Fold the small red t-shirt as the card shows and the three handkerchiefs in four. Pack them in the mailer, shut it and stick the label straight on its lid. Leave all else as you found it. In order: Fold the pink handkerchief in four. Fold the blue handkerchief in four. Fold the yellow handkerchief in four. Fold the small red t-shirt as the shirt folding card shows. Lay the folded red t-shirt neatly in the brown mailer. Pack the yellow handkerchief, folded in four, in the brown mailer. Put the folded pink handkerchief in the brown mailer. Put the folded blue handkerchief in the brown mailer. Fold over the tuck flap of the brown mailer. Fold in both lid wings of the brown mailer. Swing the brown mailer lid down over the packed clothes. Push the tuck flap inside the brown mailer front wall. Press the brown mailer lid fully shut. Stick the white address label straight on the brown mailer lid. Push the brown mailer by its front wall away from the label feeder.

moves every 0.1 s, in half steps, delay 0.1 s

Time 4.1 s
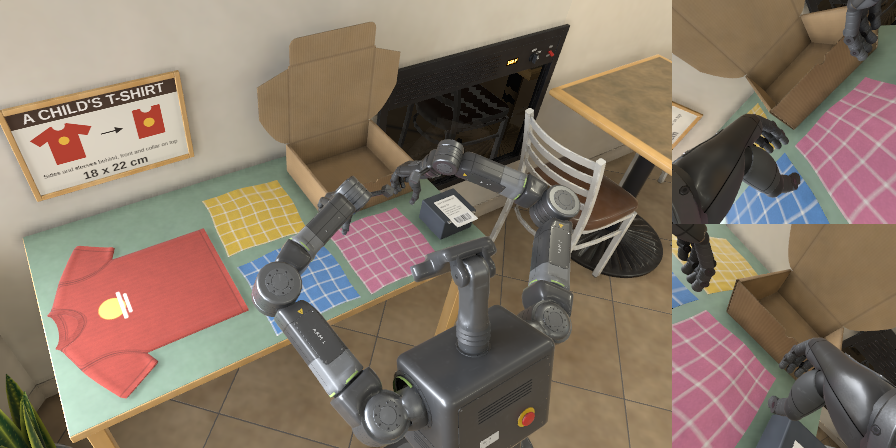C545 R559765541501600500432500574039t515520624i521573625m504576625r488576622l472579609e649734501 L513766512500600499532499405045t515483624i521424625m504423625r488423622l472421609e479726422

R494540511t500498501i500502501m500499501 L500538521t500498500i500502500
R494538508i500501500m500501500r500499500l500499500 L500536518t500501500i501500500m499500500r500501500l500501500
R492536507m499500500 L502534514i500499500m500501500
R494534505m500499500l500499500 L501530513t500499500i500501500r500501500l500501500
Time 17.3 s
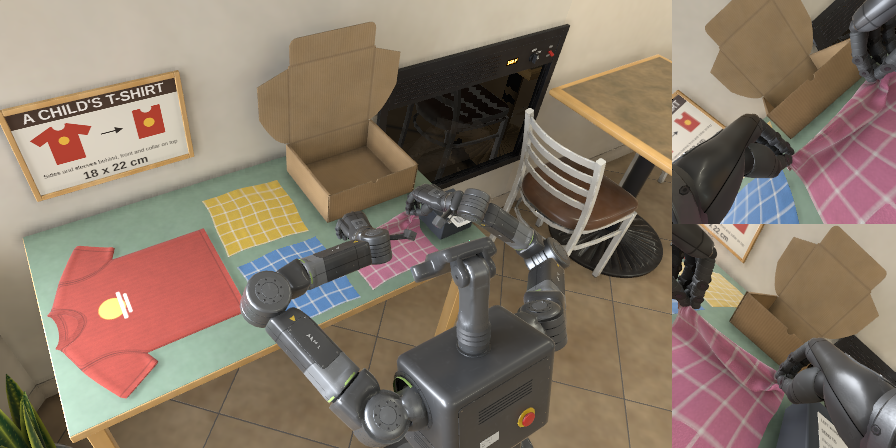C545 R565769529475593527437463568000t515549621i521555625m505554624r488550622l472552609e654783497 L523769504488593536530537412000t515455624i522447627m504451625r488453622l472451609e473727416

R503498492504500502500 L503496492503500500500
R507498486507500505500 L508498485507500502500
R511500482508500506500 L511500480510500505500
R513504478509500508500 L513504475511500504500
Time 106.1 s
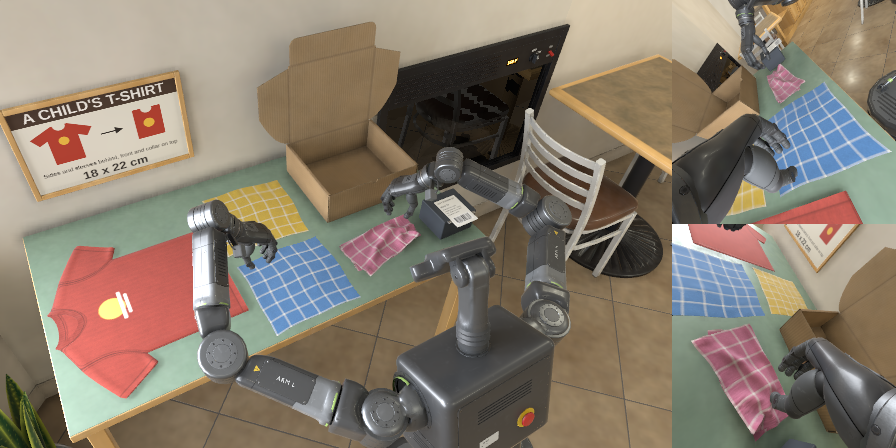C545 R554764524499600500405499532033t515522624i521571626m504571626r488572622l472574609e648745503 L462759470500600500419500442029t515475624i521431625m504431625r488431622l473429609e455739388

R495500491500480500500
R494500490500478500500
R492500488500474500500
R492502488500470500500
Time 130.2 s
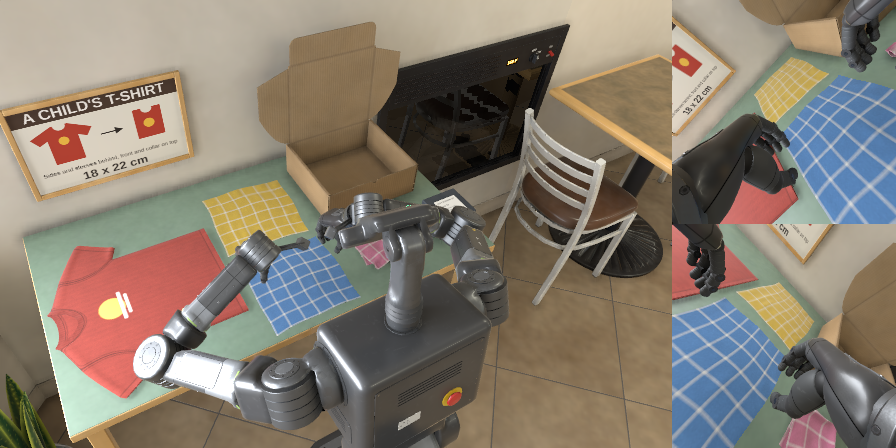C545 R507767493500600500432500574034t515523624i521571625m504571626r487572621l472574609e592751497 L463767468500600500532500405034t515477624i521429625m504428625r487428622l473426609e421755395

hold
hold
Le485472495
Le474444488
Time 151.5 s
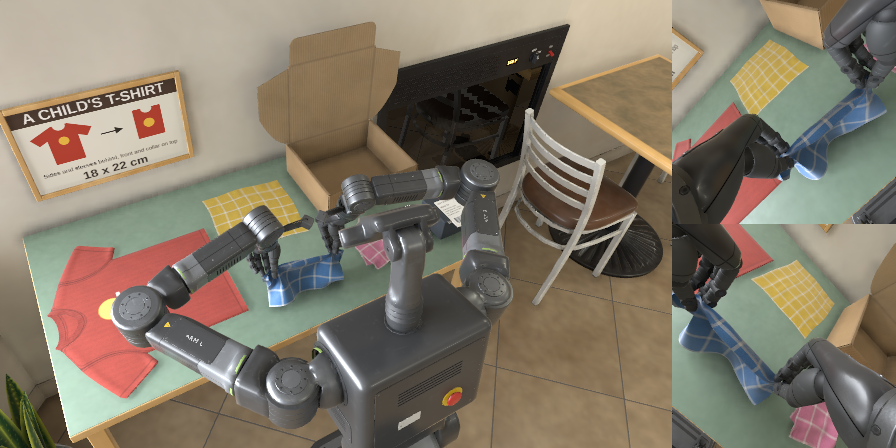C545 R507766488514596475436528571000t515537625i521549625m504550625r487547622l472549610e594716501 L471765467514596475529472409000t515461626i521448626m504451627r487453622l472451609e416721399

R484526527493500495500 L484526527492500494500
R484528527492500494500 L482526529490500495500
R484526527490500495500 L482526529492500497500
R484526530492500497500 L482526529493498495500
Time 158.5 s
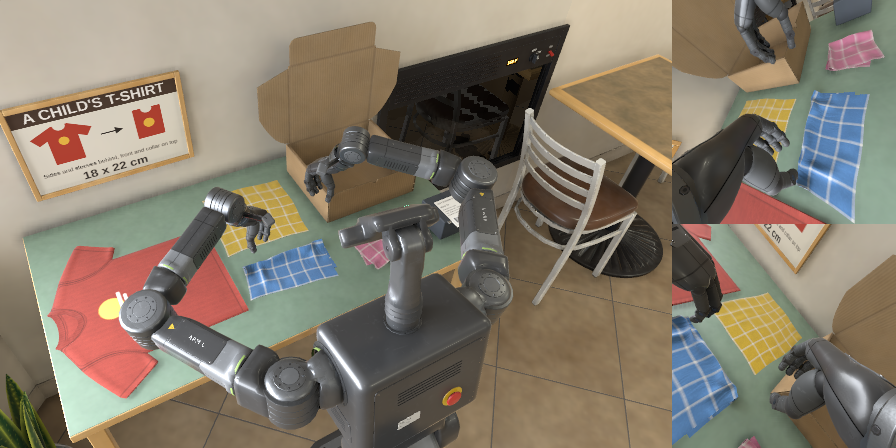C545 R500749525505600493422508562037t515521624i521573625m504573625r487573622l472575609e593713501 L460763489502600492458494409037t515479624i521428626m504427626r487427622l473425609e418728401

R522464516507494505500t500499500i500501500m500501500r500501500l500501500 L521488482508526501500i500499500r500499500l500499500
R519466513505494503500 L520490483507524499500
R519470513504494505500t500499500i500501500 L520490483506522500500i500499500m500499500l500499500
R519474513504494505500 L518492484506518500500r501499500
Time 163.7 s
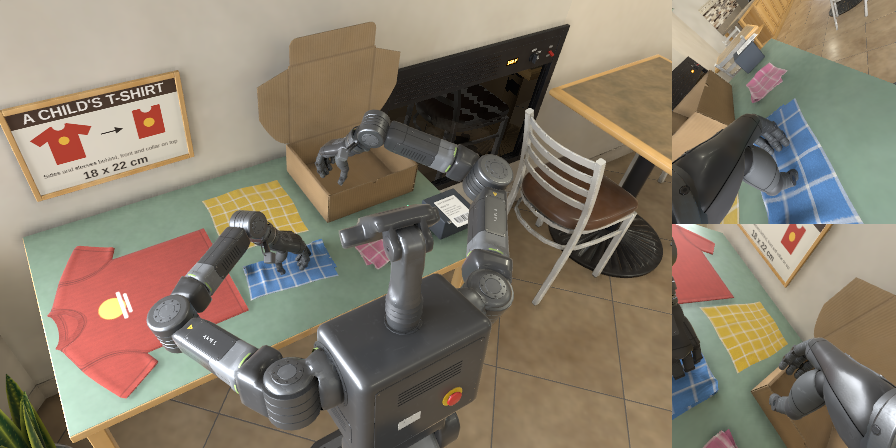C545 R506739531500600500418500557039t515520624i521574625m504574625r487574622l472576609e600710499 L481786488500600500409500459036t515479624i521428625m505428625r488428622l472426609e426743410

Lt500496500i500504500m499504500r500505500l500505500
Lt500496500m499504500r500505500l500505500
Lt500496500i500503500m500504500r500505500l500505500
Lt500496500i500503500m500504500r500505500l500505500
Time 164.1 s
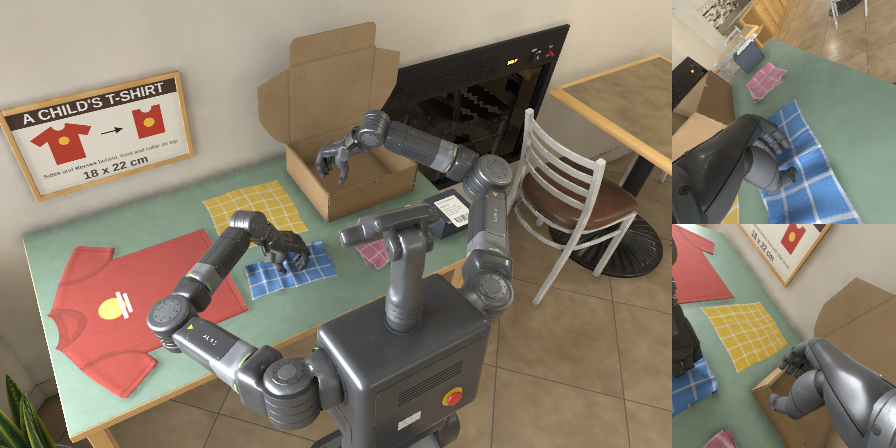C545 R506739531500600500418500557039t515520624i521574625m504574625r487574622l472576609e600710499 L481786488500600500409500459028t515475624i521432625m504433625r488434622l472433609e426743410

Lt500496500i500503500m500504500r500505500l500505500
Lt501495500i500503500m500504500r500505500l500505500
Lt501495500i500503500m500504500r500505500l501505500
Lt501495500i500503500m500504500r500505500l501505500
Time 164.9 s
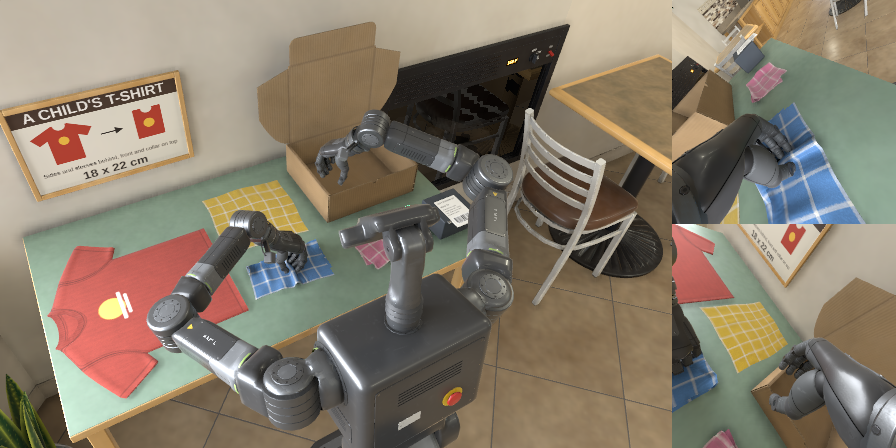C545 R506739531500600500418500557039t515520624i521574625m504574625r487574622l472576609e600710499 L481786488500600500409500459010t515466625i521439625m504442626r488447622l472446609e426743410

Lt500494500i500506500m500506500r500506500l500505500
Lt500492499i500506499m500506499
L497506497t500497499i500506500m500501499
Li500506499
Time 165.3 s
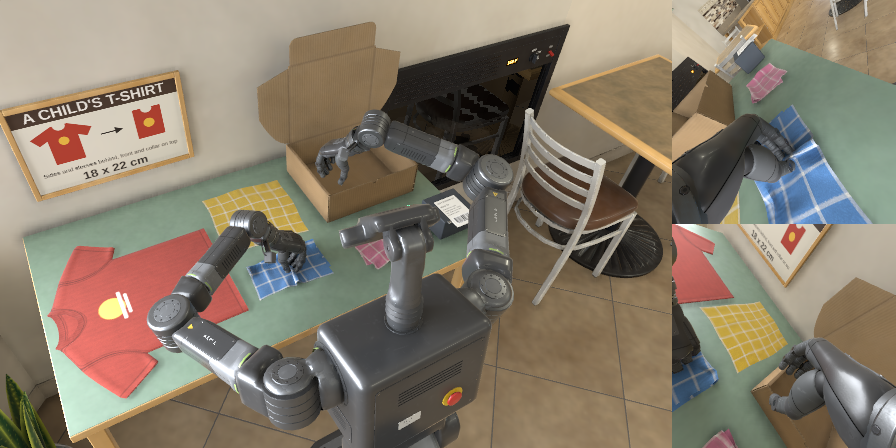C545 R506739531500600500418500557039t515520624i521574625m504574625r487574622l472576609e600710499 L481786488500600500409500459002t515463626i521444626m504447626r488453622l472451609e426743410

L500504497i500507499
Li500507498
Lt501497499i500504499r500499500l500499500
Lt501491498i499504499m500501500
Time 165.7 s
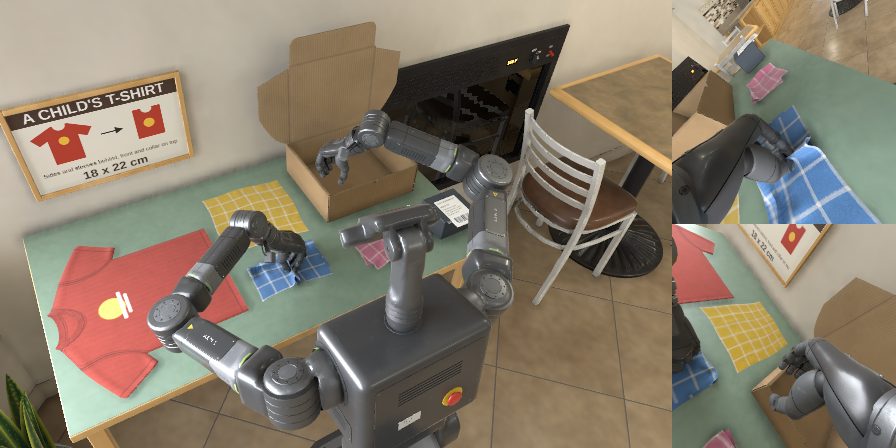C545 R506739531500600500418500557039t515520624i521574625m504574625r487574622l472576609e600710499 L481786488500600500409500459001t515464625i522449626m504446625r488453622l472451609e426743410

L499504496t502486496i499506498m500503499
Lt502482494i499508496m501504498
Li499509496r500501500l500501500
Lm500504499
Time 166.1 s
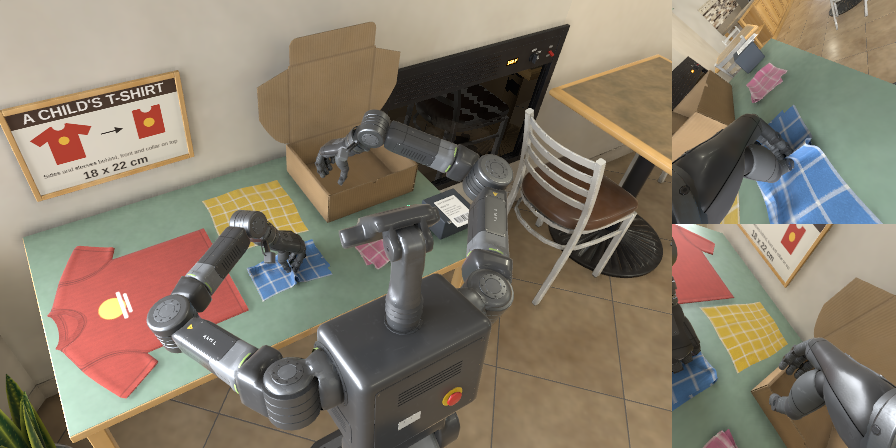C545 R506739531500600500418500557039t515520624i521574625m504574625r487574622l472576609e600710499 L481786488500600500409500459000t515462625i522448626m504446625r488452622l472450609e426743410

hold
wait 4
L500488497
L502478496
L505466496500498500500
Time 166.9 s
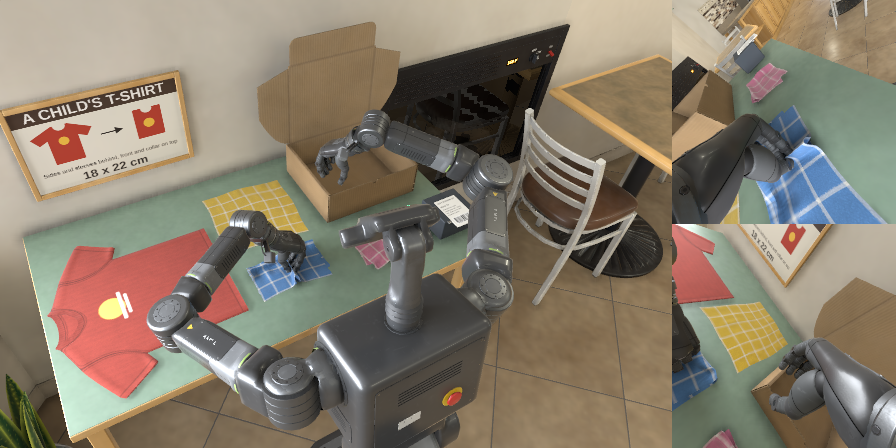C545 R506739531500600500418500557039t515520624i521574625m504574625r487574622l472576609e600710499 L481785488500600500409500459000t515462625i521448626m503447625r488453622l472451609e426742410

L506462495
L510456496
L513454497500498500500
L517454496500496500500
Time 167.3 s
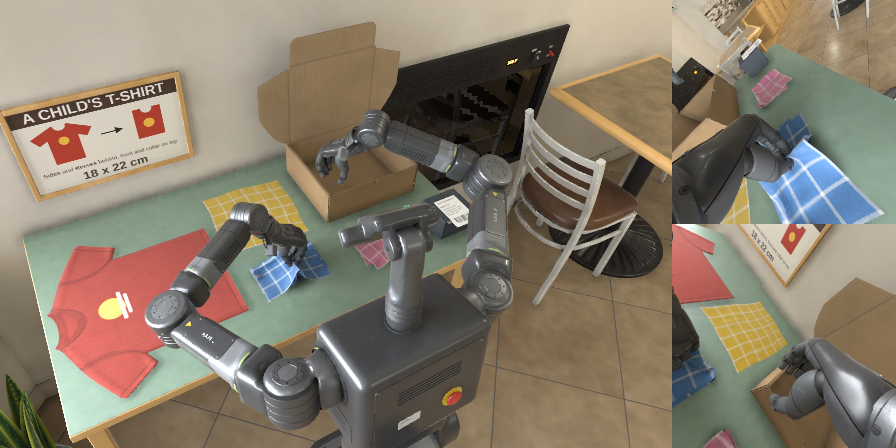C545 R506739531500600500418500557039t515520624i521574625m504574625r487574622l472576609e600710499 L483777487500600500409500458000t515461625i521448626m503447625r488453622l472451609e426739411

L523454493
L530454492500496500500
L537454494e507472515
L544456493500496500500e509472516
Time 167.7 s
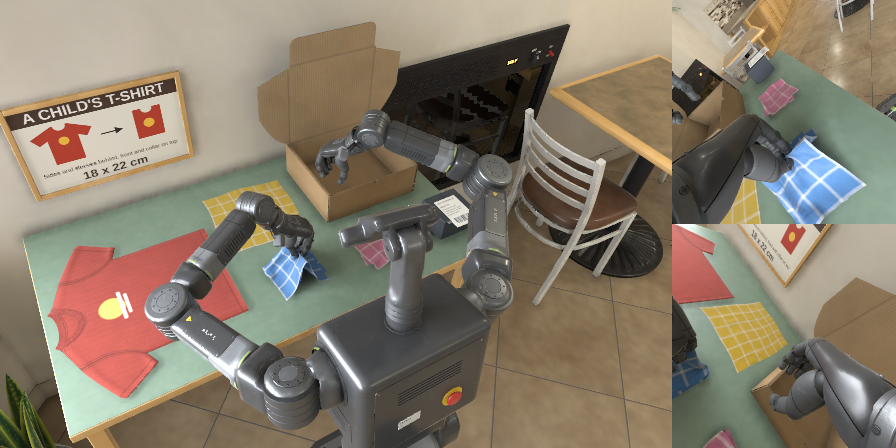C545 R506739531500600500418500557039t515520624i521574625m504574625r487574622l472576609e600710499 L488767486500600500411500455000t515461625i521448626m503447625r488453622l472451609e426733414

L546460492500496500500e510476518
L546466492500496500500e513480518
L544472493500496500500
L543476492502496499500
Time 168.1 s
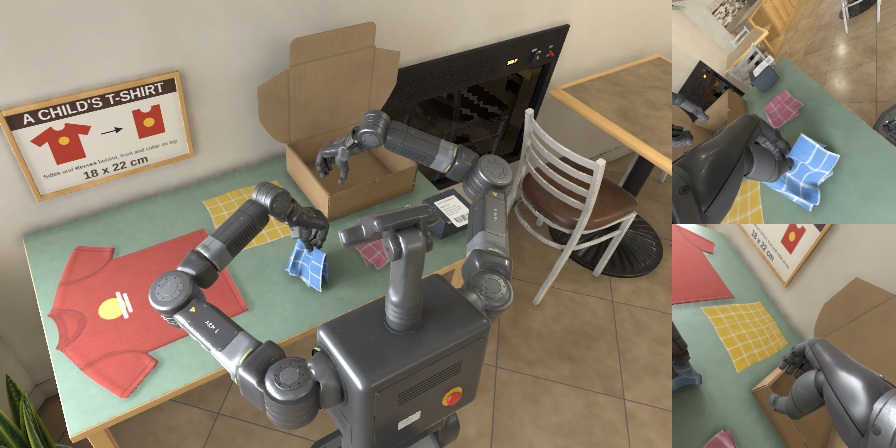C545 R506739531500600500418500557039t515520624i521574625m504574625r487574622l472576609e600710499 L498759485500600500412500452000t515461625i521448626m503447625r488453622l472451609e429728418

L545480490
L540482491500498500500
L537486494500496500500
L533490492
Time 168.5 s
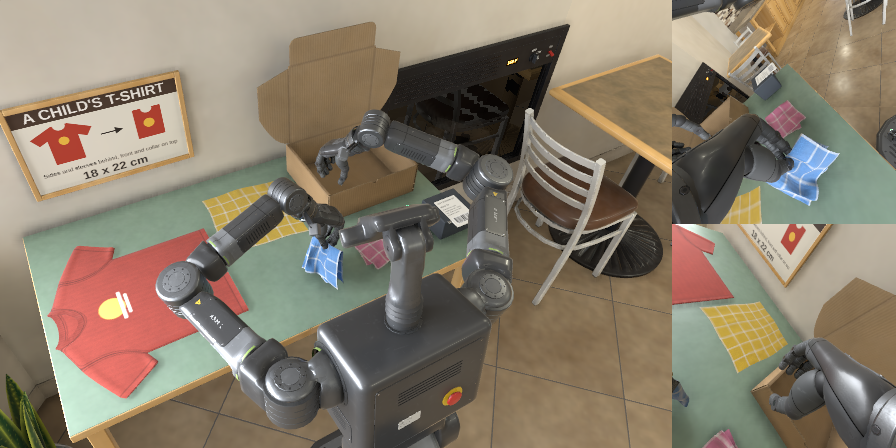C545 R506739531500600500418500557039t515520624i521574625m504574625r487574622l472576609e600710499 L507756484500600500413500450000t515461625i521448626m503447625r488453622l472451609e432726421

L529492494
hold
L505496496
hold
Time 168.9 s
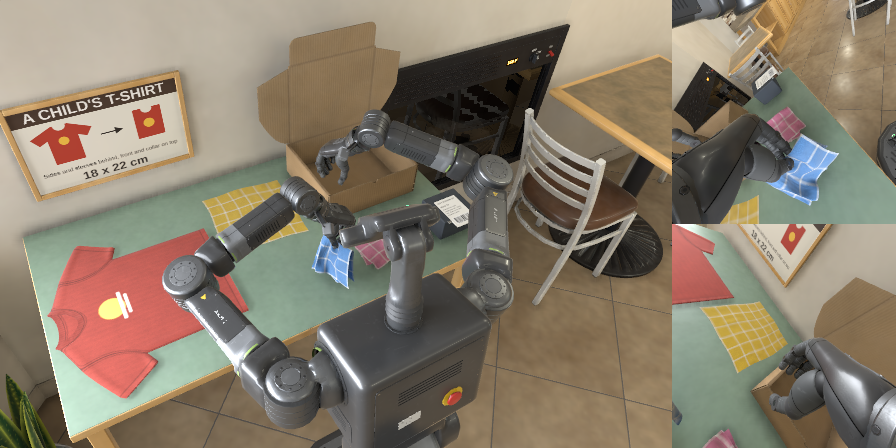C545 R506739531500600500418500557039t515520624i521574625m504574625r487574622l472576609e600710499 L512755483500600500414500449000t515461625i521448626m503447625r488453622l472451609e434725423

hold
hold
hold
hold
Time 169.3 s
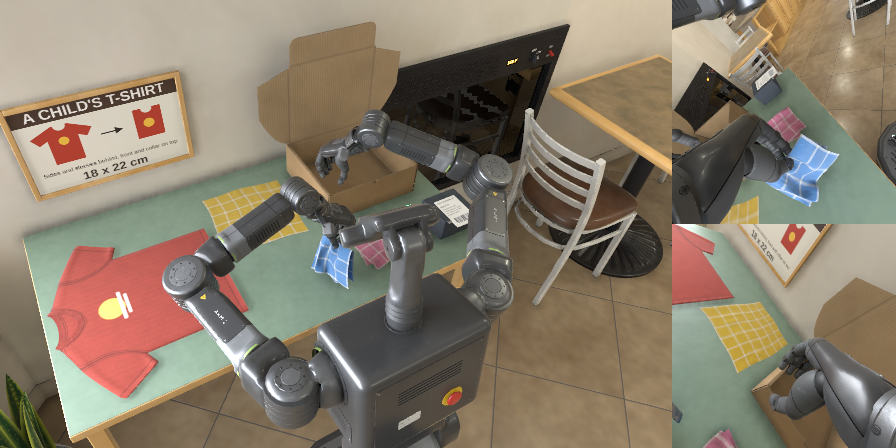C545 R506739531500600500418500557039t515520624i521574625m504574625r487574622l472576609e600710499 L512755483500600500414500449000t515461625i521448626m503447625r488453622l472451609e434725423

hold
L497498497
hold
hold
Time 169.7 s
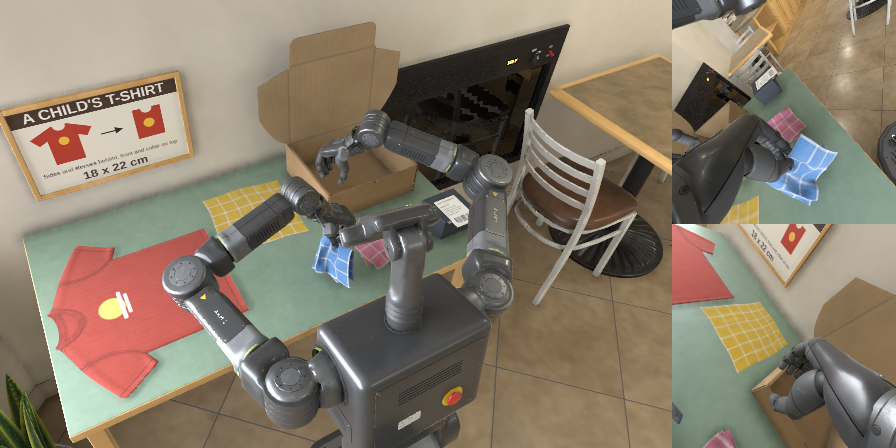C545 R506739531500600500418500557039t515520624i521574625m504574625r487574622l472576609e600710499 L512755483500600500414500449000t515461625i521448626m503447625r488453622l472451609e434725423

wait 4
L499502496502500496500
L498506494505498493500
L495510491505498490500
L494512490505500490500
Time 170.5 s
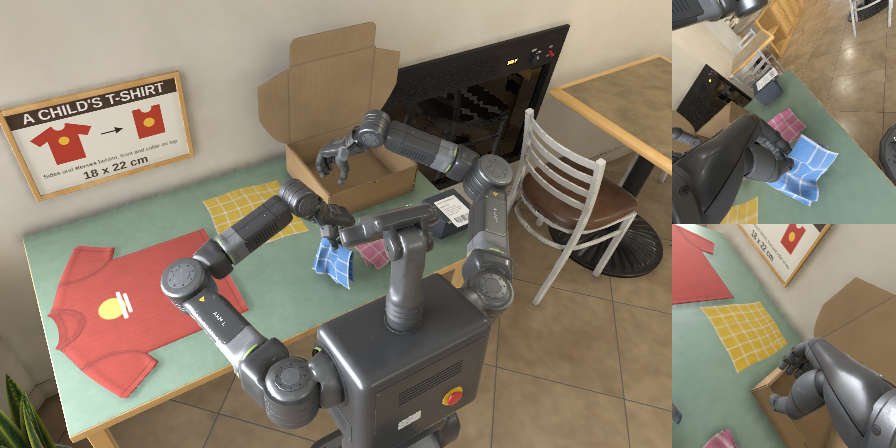C545 R506739531500600500418500557039t515520624i521574625m504574625r487574622l472576609e600710499 L512756483503600502414504449000t515461625i521448626m503447625r488453622l472451609e432728420

L494516490506500489500
L491518489508500488500
L487520485508500488500
L484520485508500488500
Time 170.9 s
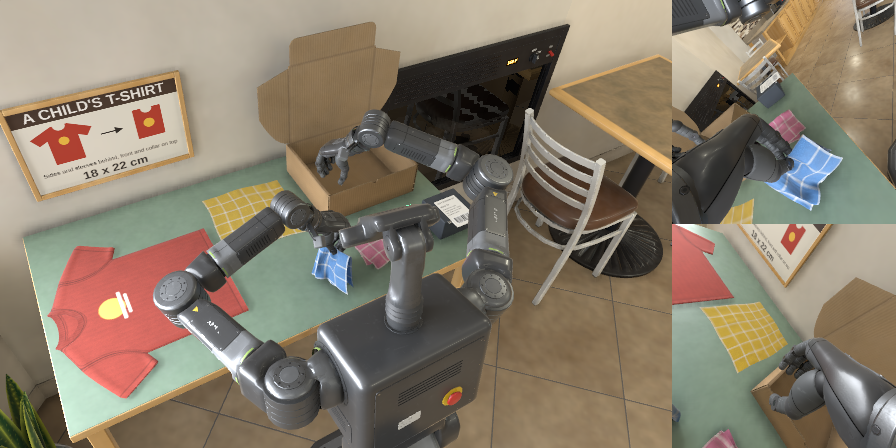C545 R506739531500600500418500557039t515520624i521574625m504574625r487574622l472576609e600710499 L510760481512599507415513449000t515461625i521448626m503447626r488453622l472451609e428735415

L480524480508500488500e476530460
L476528478508500488500
L471530475507500486500
L466532474507500486500
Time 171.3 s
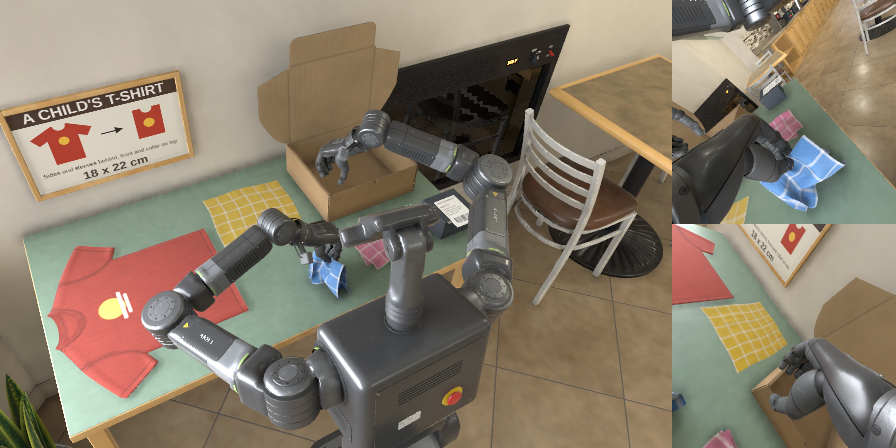C545 R506739531500600500418500557039t515520624i521574625m504574625r487574622l472576609e600710499 L506765478521597512417524450000t515461625i521448626m503447626r488453622l472451609e422742405

L465532472506500489500
L466530474506500489500
L468530475505500490500
L471530475503500492500
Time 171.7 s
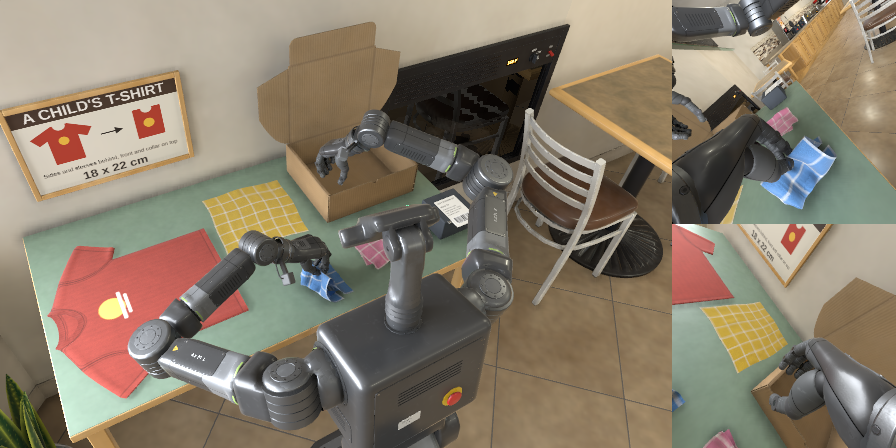C545 R506739531500600500418500557039t515520624i521574625m504574625r487574622l472576609e600710499 L499772473529594517419534452000t515461625i521448626m503447626r488453622l472451609e418750393

L472526477505500493500
L472526480505500493500
L472524480503500495500
L474520483502500496500
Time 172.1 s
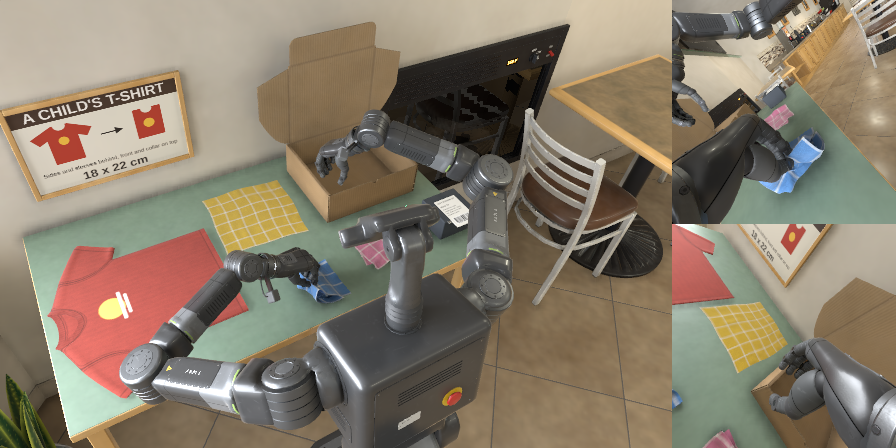C545 R506739531500600500418500557039t515520624i521574625m504574625r487574622l472576609e600710499 L493778468534592520421540453000t515461625i521448626m503447626r488453622l472451609e417754383

L477516483502500499500
L477514486
L481512487
L484510488e494496484
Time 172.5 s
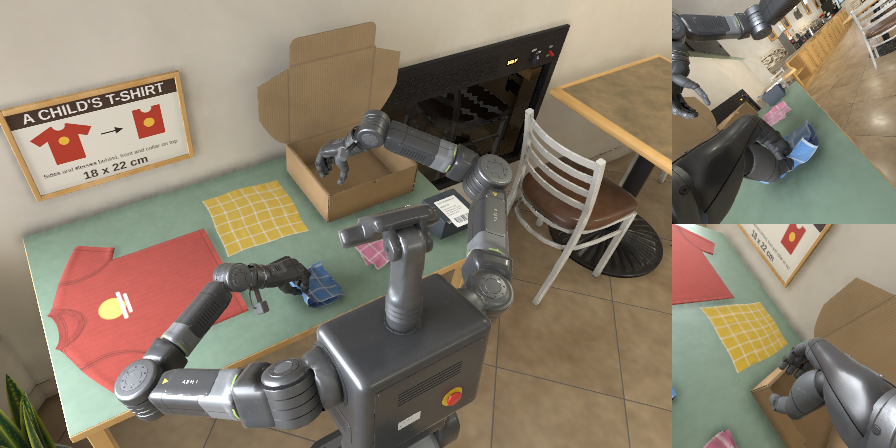C545 R506739531500600500418500557039t515520624i521574625m504574625r487574622l472576609e600710499 L488782465535591521422541453000t515461625i521448626m503447626r488453622l472451609e416756377

L491504492
hold
hold
hold
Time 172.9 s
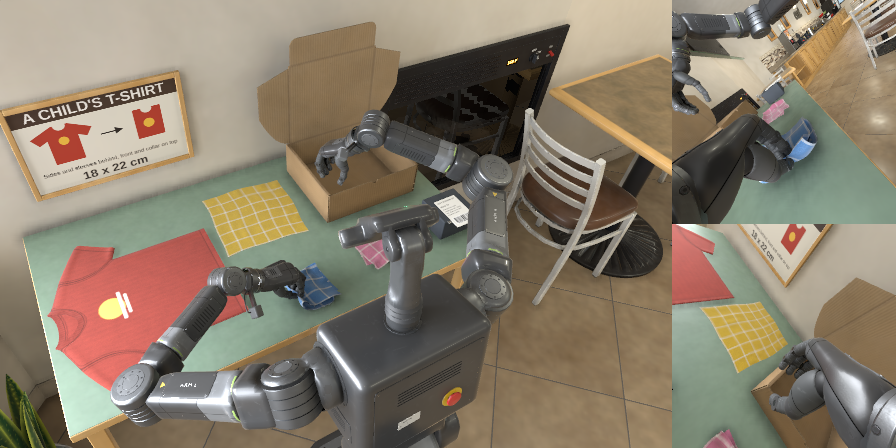C545 R506739531500600500418500557039t515520624i521574625m504574625r487574622l472576609e600710499 L486783464535591521422541453000t515461625i521448626m503447626r488453622l472451609e415755376

hold
hold
L502498499
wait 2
Lt502486495i499508497m501503498r500499500l500499500
L500496500t501491497i499504498m501501499r499496500l500496500
L499494498t500503500i500494500m500494500r500491500l500488501
L497492497t500501500i500497500m500498500r500490501l500491500
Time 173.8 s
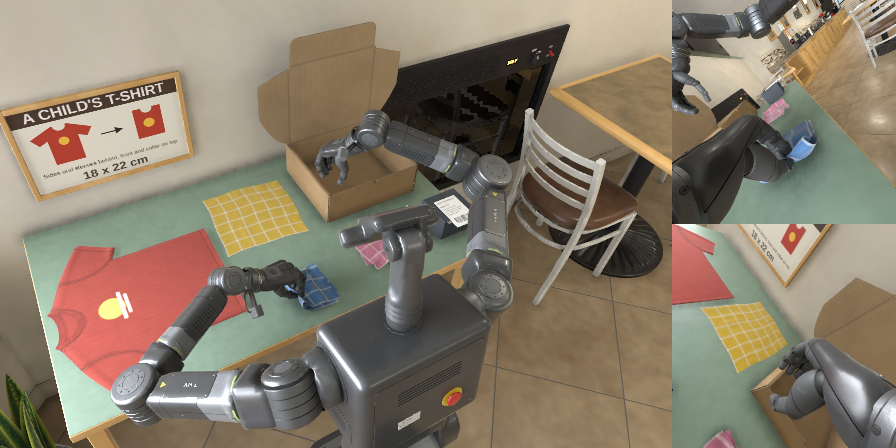C545 R506739531500600500418500557039t515520624i521574625m504574625r487574622l472576609e600710499 L486783464535591521422541453000t515461624i521447626m504446625r487451622l472449609e415755376

L497490497498500501500t500508500i500491499m500493500r500492499l500491500
L496486498498498504500t500503500i500497500m500498500r500496499l501497500
L495480497497498508500t500507500i500493500m500494500r500493499l500493500
L492472494495498510500t500502500i500498500m500498500r500496500l500497500
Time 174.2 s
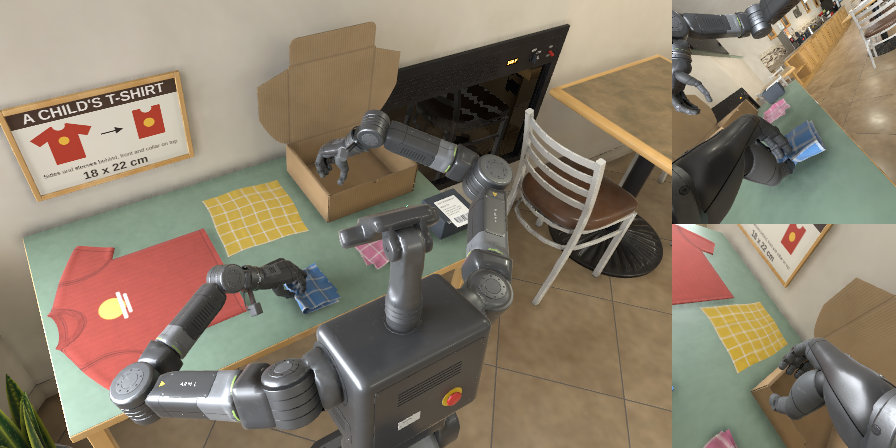C545 R506739531500600500418500557039t515520624i521574625m504574625r487574622l472576609e600711499 L485781464533592520421538452011t515466624i521440625m504440625r488441621l472439609e414753376

L490464495495496510500t500507500i500493500m500493500r500492500l500492500
L488464495494494508500t500502500i500499500m500498500r500498500l500498500
L485464498492486509500t500507500i500494500m500494500r500493500l500494500
L483466502491476508500t500502500i500498500m500498500r500498500l500498500
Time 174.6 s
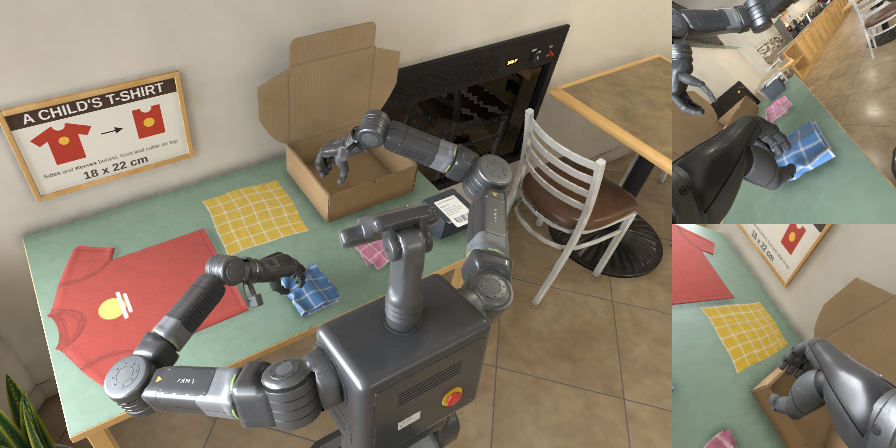C545 R506739531500600500418500557039t515520624i521574625m504574625r487574622l472576609e600711499 L482774463526595517421531447021t515471624i521435625m504435625r488435621l472432609e413746377

L477466507491470508500t500506500i500494500m500494500r500494500l500494500
L472468511491470508500t500502500i500498500m500498500r500499500l500498500
L466466516491470508500t501504500i500496500m500496500r500496500l500496500
L463464522491470508500i500498500m500498500r500498500l500498500
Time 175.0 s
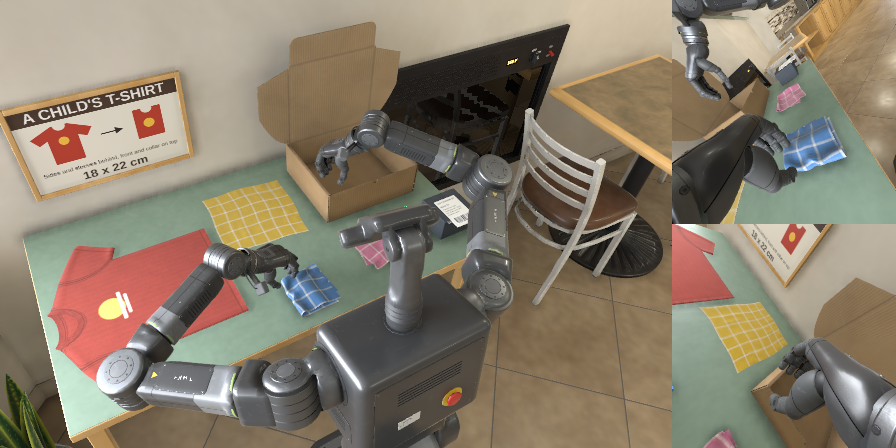C545 R506739531500600500418500557039t515520624i521574625m504574625r487574622l472576609e600710499 L476767465517598515432522430031t514476624i521430625m504430625r488430621l472427609e411740378

L457464527491468508500t500503500i500497500m500497500r500497500l500497500e498464515
L454464529491470508500
L451464532492470509500t500502500i500498500m500498500r500498500l500498500
L452468531492472509500
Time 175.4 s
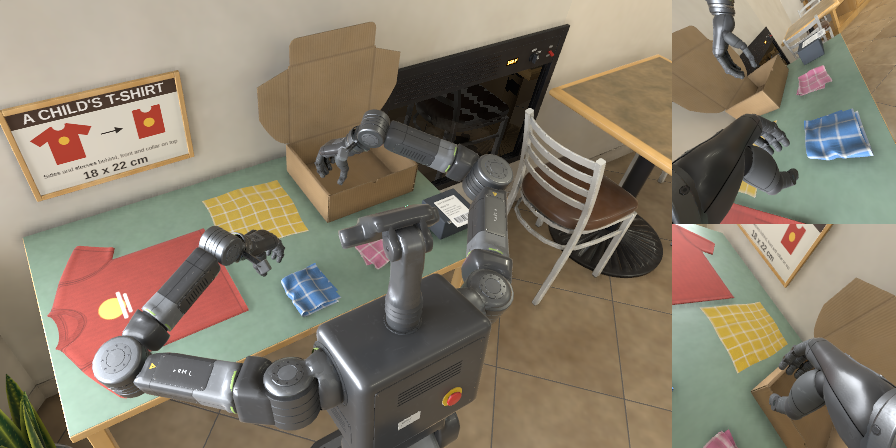C545 R506739531500600500418500557039t515520624i521574625m504574625r487574622l472576609e600710499 L466760471508599511449513415037t515479624i521427625m504427625r487427621l472424610e411733381

L467478520494482505500
L490490506
hold
hold
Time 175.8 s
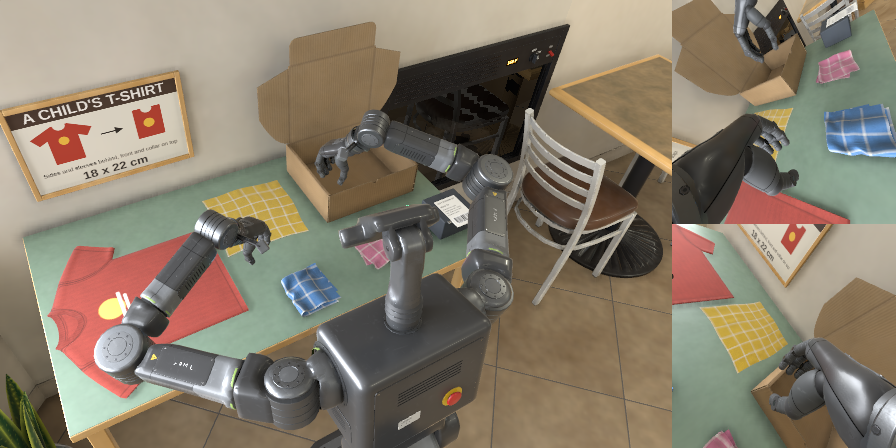C545 R506739531500600500418500557039t515520624i521574625m504574625r487574622l472576609e600710499 L461757475504600508459509409039t515480624i521426625m504426625r487426621l472423610e411731384

R492496497 L492498512498494501500
R482498497500502500500 L480500528498486501500
R476500500500506500500 L475500538498482501500
R474502501500506500500 L470500542498480501500
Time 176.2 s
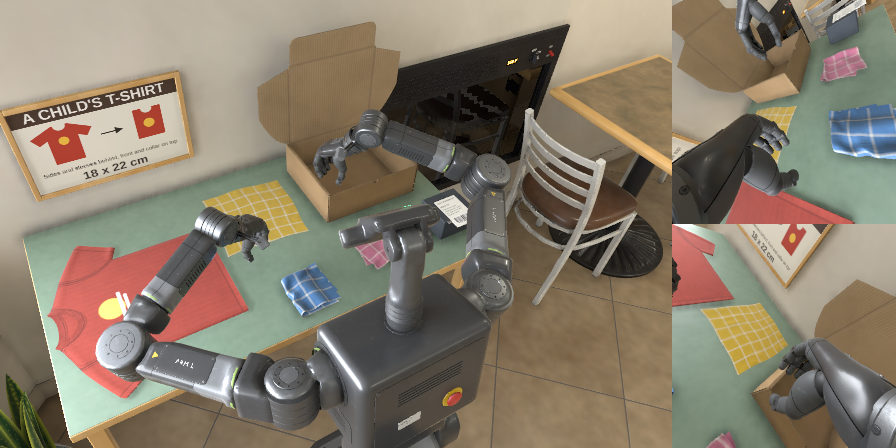C545 R503739531500600500419500558039t515520624i521574625m504574625r487574622l472576609e597710500 L458757479503600507465508407039t515480624i521426625m504426625r487426621l472423610e412730387

R472504501500506500500 L468498546498480501500
R469506503500508500500 L468500552497478500500
R463510506501508502500 L466502556497474500500e515488542
R461512510501508502500 L463502558497472503500
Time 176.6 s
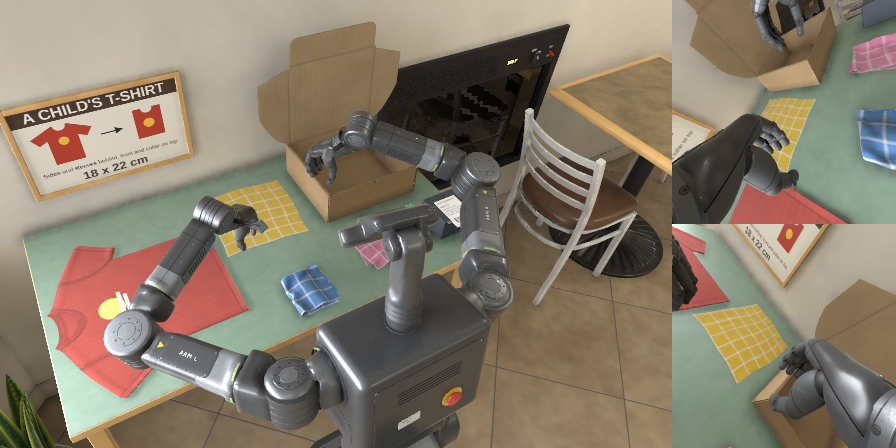C545 R497741531500600499422501562039t515520624i521574625m504574625r487574622l472576609e590710500 L451757490502600505480505402039t515480624i521426625m504426625r487426621l472423610e415729395

R459516514500508500500 L462502560497470503500
R459516517500508500500 L462504563497470503500
R460520521501510502500 L462506563497470503500
R462524523501510502500 L463508561497470503500
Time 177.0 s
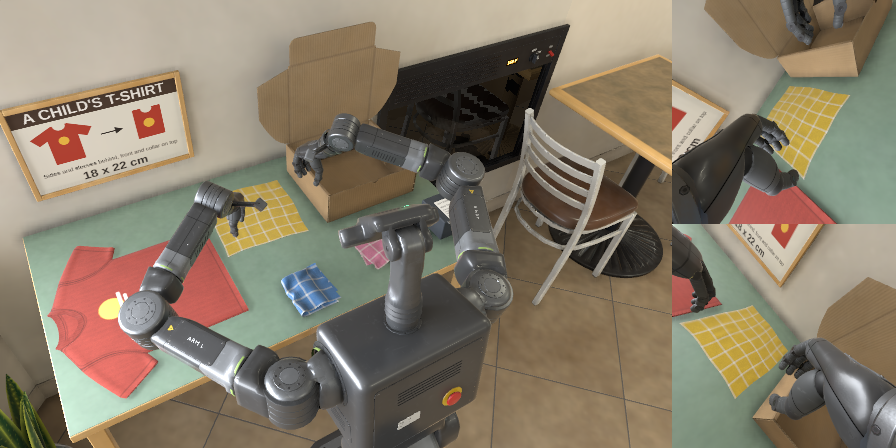C545 R488745535500600499426501567039t515520624i521574625m504574625r487574622l472576609e580711500 L442759503500600502501502400039t515480624i521426625m504426625r487426621l472423610e420727405

R461532528500510500500 L464512563498472501500
R458538534500510500500e442512492 L464516566498476501500
R456552541503508500500 L464526566500482500500
R454568548503508500500 L466538564501488502500
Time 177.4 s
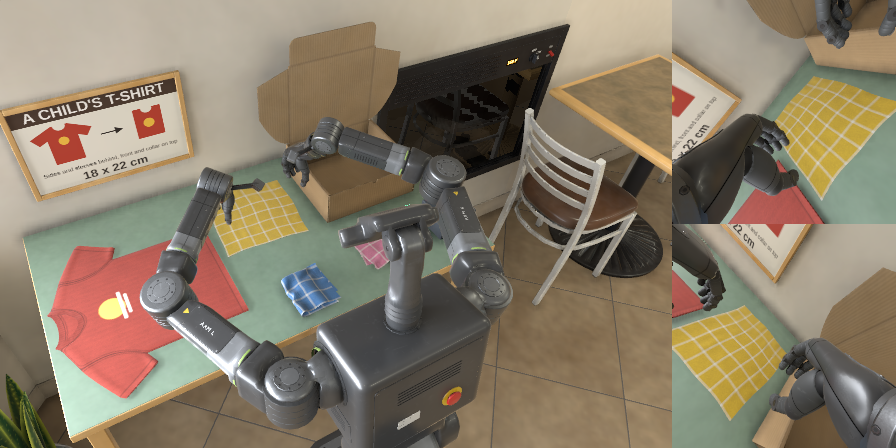C545 R478753542500600499431501572039t515520624i521574625m504574625r487574622l472576609e568714499 L434762517500600500521500402039t515480624i521426625m504426625r487426621l472423610e429727418

R459578544501508502500 L472548556501490502500
R468578536501508502500 L478548545501492502500
R480570523501506502500 L488546529501494502500
R491560511 L495544515503496500500
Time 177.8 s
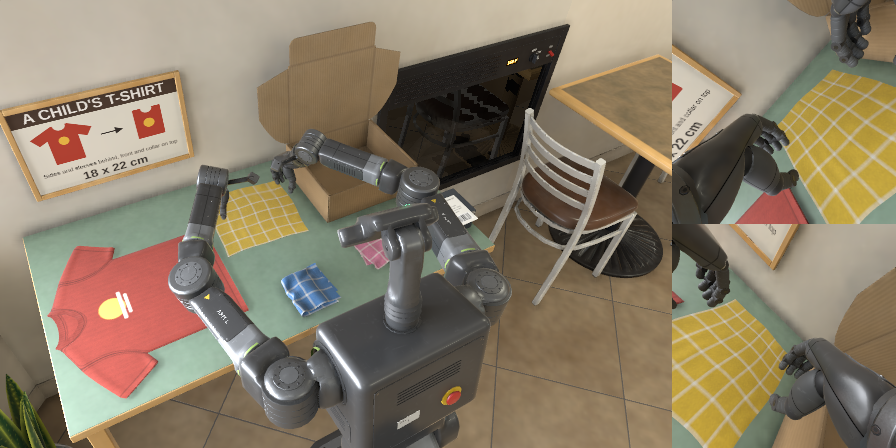C545 R470770551500600499435501576039t515520624i521574625m504574625r487574622l472576609e556724496 L428773529500600499528499404039t515480624i521426625m504426625r487426621l472423610e440730427

R498552504 L498540507503496500500
R501548502 L498538504
R500540500 L498534501
R500534497 L502528499501498502500
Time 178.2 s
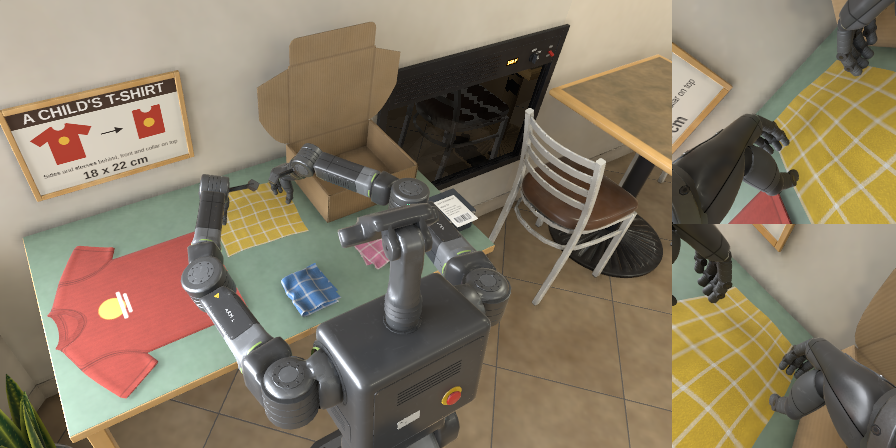C545 R469781553500600499436500576039t515520624i521574625m504574625r487574622l472576609e554730495 L427782531500600500530500405039t515480624i521426625m504426625r487426621l472423610e443734429

R500518497 L503516497
hold
R503496497
hold
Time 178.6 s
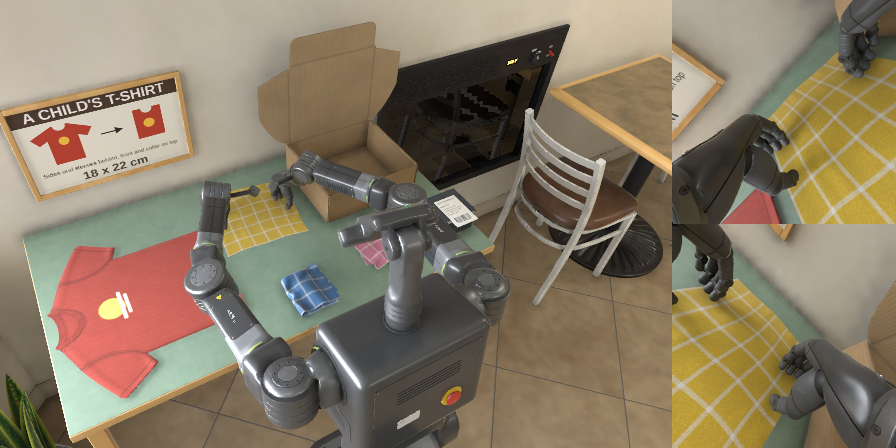C545 R469785553500600500436500576039t515520624i521574625m504574625r487574622l472576609e553731494 L427785531499600501531501405039t515480624i521426625m504426625r487426621l472423610e443735429

hold
hold
hold
L502496496
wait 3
L502498496
R502500496 L502500496
